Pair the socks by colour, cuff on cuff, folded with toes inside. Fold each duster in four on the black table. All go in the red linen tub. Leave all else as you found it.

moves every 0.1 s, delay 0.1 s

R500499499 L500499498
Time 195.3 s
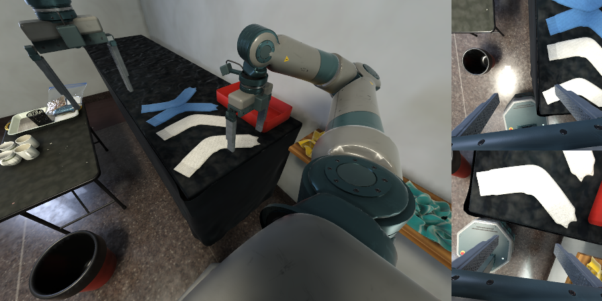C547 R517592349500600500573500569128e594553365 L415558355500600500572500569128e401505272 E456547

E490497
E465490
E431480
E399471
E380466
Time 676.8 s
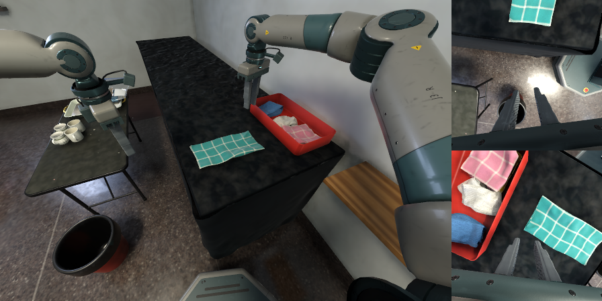C546 R526593406500600500428500431033e579521339 L423593340500600500564500424034e359512285 E494546

hold
R482504486500502500500
R464509472500504500500e487495501
R448513460501505499500
R444514457501506499503
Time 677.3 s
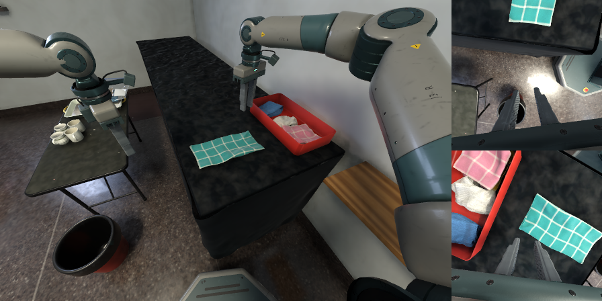C546 R520594402500600500426500432033e578521339 L423593340500600500564500424034e359511285 E494546

R444515457501507499500 L500499499
R447516459500507500500
R450516461500507500500
R452517464500507500500
R456517466500507500500
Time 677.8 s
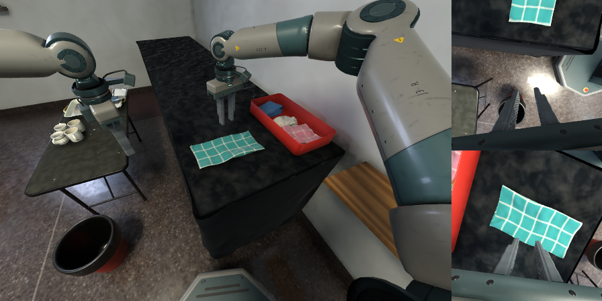C546 R499600386502600501421502439036e569518339 L423593340500600500564500424034e359512285 E494546

R458517468500507500503
R462517470501507500500
R465517473501506500504
R468518475501506500500e471503500
R472518478500506499500
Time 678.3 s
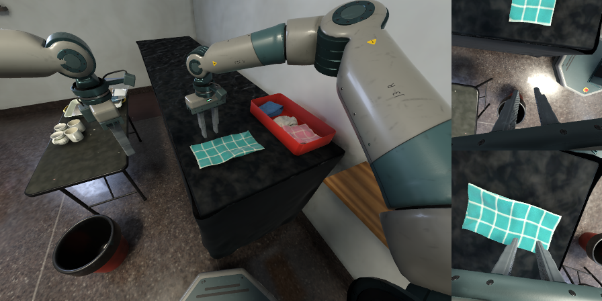C546 R483607375503600502415504447040e558519340 L423593340500600500564500424034e359512285 E494546

R476518481500507499500
R479518483500507499500
R483519486501507500500
R486519489501507500503
R490519492
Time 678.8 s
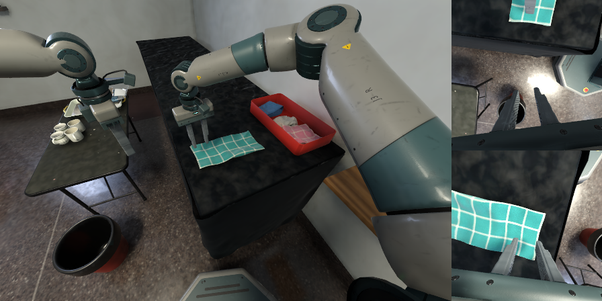C546 R474615368504600502411505455040e548520340 L423593340500600500564500424034e359512285 E494546

R492520494
R494521496
R495522496
R496521497
R497519498
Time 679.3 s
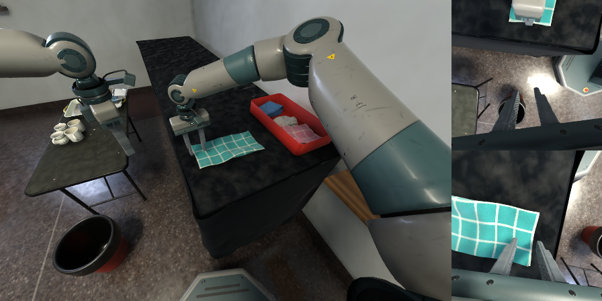C546 R471623367505600502409505458043e544525341 L423593340500600500564500424034e359511285 E494546

R499517498
R500514499
R501511499
R501508499
hold
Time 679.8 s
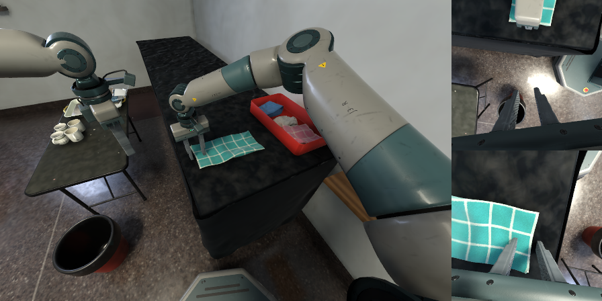C546 R470630366505600502409505458043e542529341 L423593340500600500564500424034e359511285 E494546

R501503499500500500494
hold
hold
hold
R502503500500500500495
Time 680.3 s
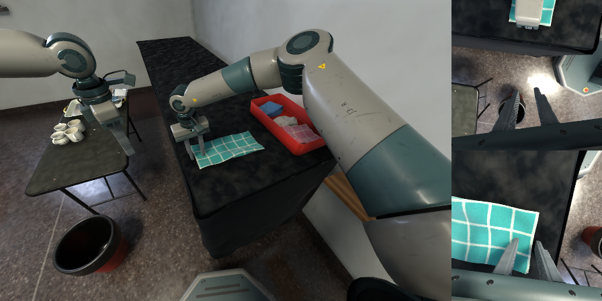C546 R470630366504600502409505458038e542529342 L423593340500600500564500424034e359512285 E494546

R503503500
R504502501500500499493
R505502501
R504502501500500500493
R506502501
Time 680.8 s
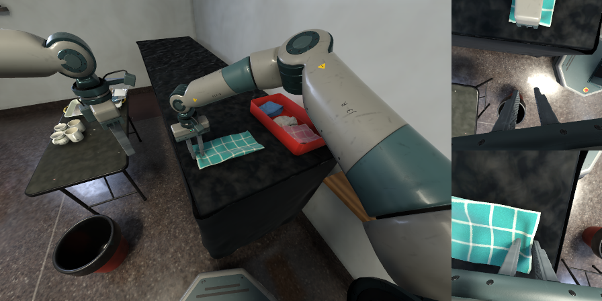C546 R471630367505600502409506458021e542529342 L423593340500600500564500424034e359512285 E494546

R506503501500500501494
R507503502
R507503502500500500492
R507503502
R507503502500500499494
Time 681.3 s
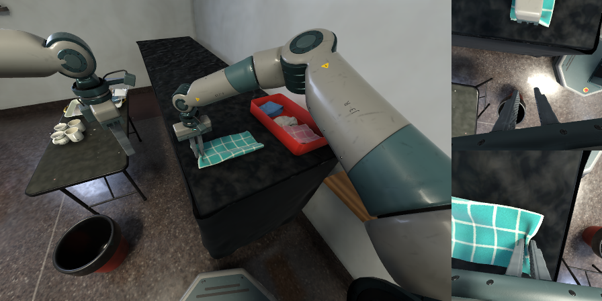C546 R472630368504600502409505458013e544529342 L423593340500600500564500424034e359512286 E494546

R507503502
R507504501
R506503500500500500500
R506503500
hold
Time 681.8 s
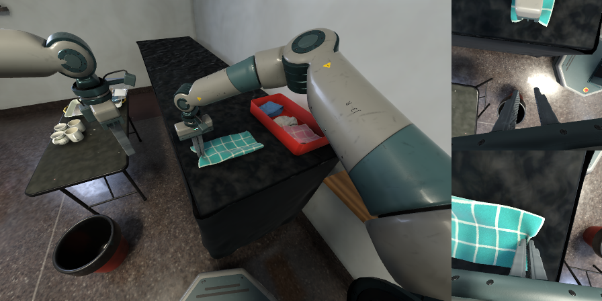C546 R473629368504600502409505458005e545529342 L423593340500600500564500424034e359512286 E494546

hold
hold
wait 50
R504492500
R505481500499500500500
R507472501499500501495
